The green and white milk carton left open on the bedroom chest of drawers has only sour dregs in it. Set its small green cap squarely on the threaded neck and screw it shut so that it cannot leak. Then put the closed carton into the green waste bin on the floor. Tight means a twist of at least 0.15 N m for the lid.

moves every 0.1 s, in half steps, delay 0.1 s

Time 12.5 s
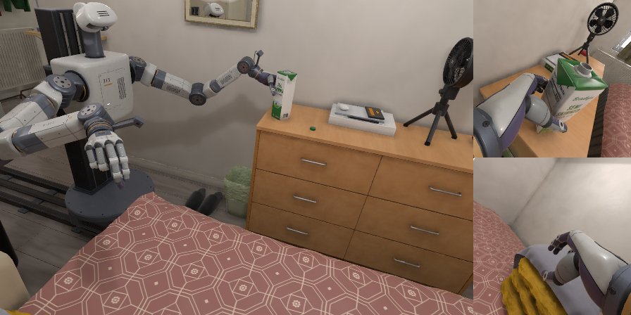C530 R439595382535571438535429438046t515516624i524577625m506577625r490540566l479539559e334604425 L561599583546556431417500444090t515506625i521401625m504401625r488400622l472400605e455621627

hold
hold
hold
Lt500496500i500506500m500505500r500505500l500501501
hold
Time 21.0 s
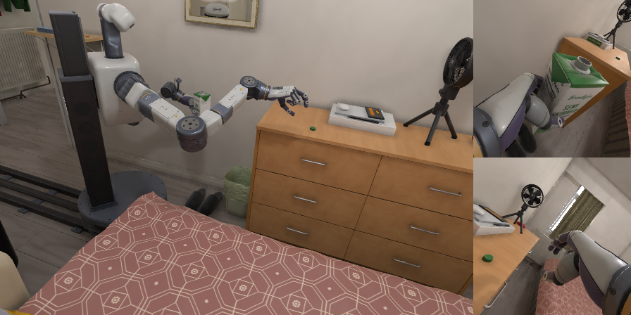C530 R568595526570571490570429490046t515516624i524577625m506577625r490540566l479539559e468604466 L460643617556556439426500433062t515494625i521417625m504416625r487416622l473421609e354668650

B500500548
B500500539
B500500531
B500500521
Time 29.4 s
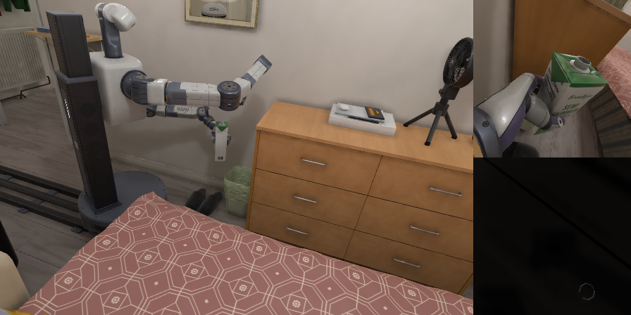C530 R507620602501600500400501510020t515527625i524562626m506561625r490543556l478542551e496590532 L489684613509555417401498488062t516494624i521418625m504417626r488416622l473421609e378653652

R436544538500414500500e490450569 Lt499471496
R445550534500416500500e487456571
R451558528501414502500e484462574
R460562523498418501500e480470566
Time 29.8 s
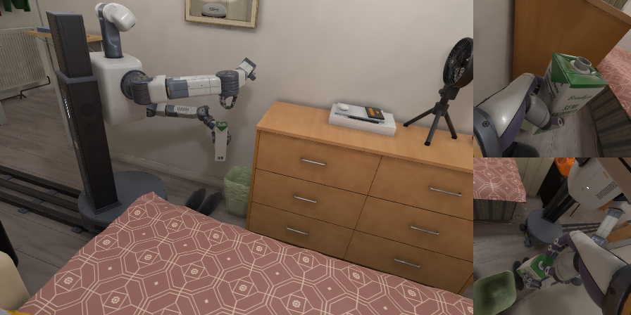C530 R495630609501600500412501452020t515527625i524562626m506561625r490543556l478542551e494581546 L489684614509555417401498488062t514494624i521418625m504417626r488416622l473421609e378653652

R469558519500428500500e482480559
R478550514500446500500e487494540
R486544509500466500500
R494540505500484500500
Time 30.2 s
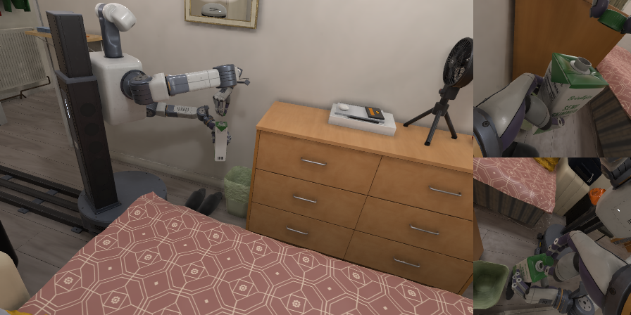C530 R489641612500600500442500419020t515527625i524562626m506561625r490543556l478542551e491577557 L489684613509555417401498488062t514494624i521418625m504417626r488416622l473421609e378653652

R498536501
R500528500
hold
hold
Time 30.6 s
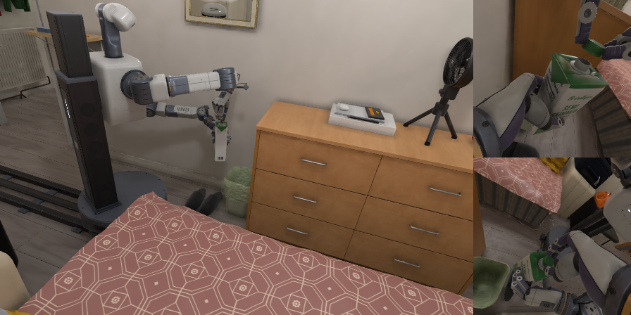C530 R489647613500600500445500416020t515527625i524562626m506561625r490543556l478542551e491580559 L489684613509555417401498488062t514494624i521418625m504417626r488416622l473421609e378653652

hold
R498504501
R497510503498500501500
R497512503
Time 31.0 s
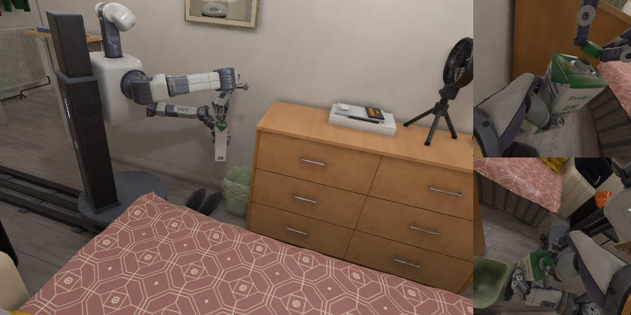C530 R488648613500600500445500416020t515527625i524562626m506561625r490543556l478542551e491581559 L489684613509555417401498488062t514494624i521418625m504417626r488416622l473421609e378653652

R497512503497500500500
Lt501470496
hold
hold
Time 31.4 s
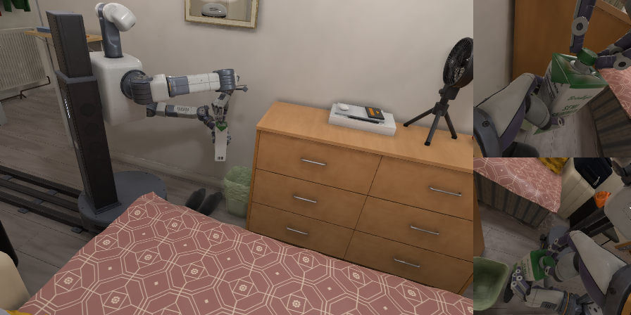C530 R488650613500600498445499416020t515527625i524562626m506561625r490543556l478542551e490582561 L489684613509555417401498488062t514494624i521418625m504417626r488416622l473421609e378653652

R500502500500500503500
R500504500500500506500
R500508500500500506500
R500508500
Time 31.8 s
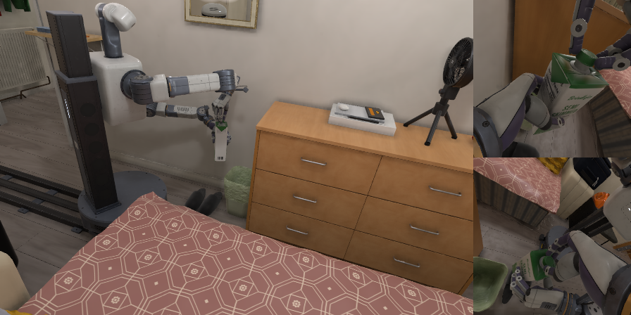C530 R488650613498600498445497416020t515527625i524562626m506561625r490543556l478542551e490583561 L489684613509555417401498488062t514494624i521418625m504417626r488416622l473421609e378653652

R500508500
R500506500
R500506500
R500508500
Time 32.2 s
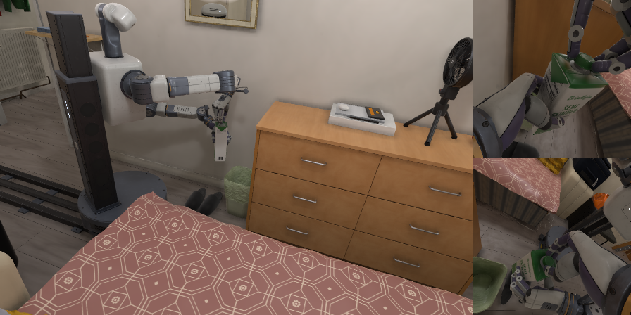C530 R488652613497600498445497416020t515527625i524562626m506561625r490543556l478542551e490584561 L489684614509555417401498488062t514494624i520418625m504417626r488416622l473421609e378653652

hold
hold
Lt503470496i500517498r500504499
hold
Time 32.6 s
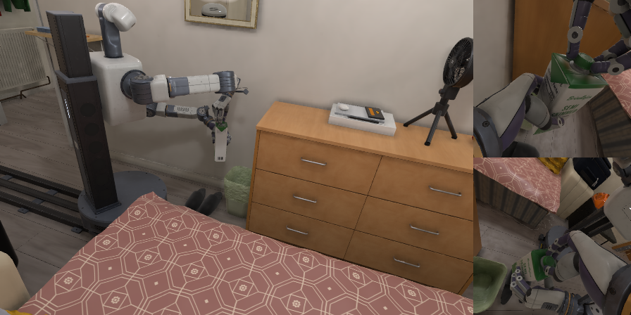C530 R488652613497600498445497416020t515527625i524561626m506561625r490543556l478542551e490584561 L489684613509555417401498488062t514494624i520418625m504417626r488416622l473421609e378653652

hold
R500502500500516500500e502498499 L500496500502498499500
R498502501499536498500 L498496501502494499500
R500504500499558498500 L498498501500488500500
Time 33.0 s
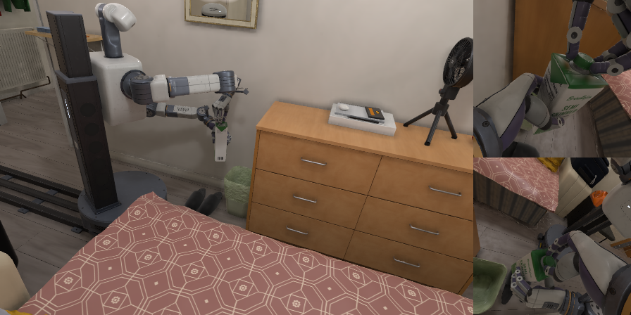C530 R488652613497600498440497420019t514527625i524561626m506562625r490543556l478542551e490584561 L489684613510556417401498487062t514494624i521418625m504417626r487416622l473421609e378653652

R500504500500574500500t502516496i499491497m499493497e515510462 L498500501500484500500
R502504499500584500500 L499498498500484500500
R500502500500586500500e517502439 L497498500500484500500
R500504500499588498500 L498498501500484500500
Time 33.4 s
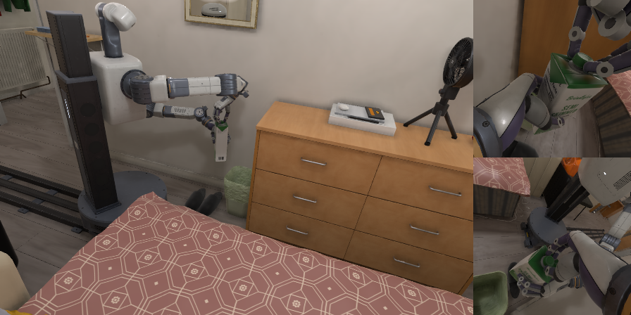C530 R488652614497600499409497458019t513527624i525561625m506561625r490543556l478542551e493585554 L489684613518556419403498478062t514494624i521418625m504417626r487416622l473421609e375655653

R500504500499588498500e514496423 L498498501500484500500
R500502500500588500500 L497498500500484500500
R500502500502586499500 L497498500500484500500
R500504500502586499500e504490418 L498498501500484500500
